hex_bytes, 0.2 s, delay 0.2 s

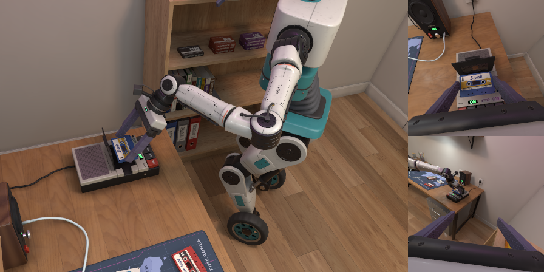R 92 649 1403, -61 48 -63, -76 -11 64, 128. L -128 916 840, -52 82 -23, -39 1 92, 99. Camera 1014, 10 70 70, 99 -13 0

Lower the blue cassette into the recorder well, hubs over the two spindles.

8008017FF7FF8008000008028028077FE8027F64D3
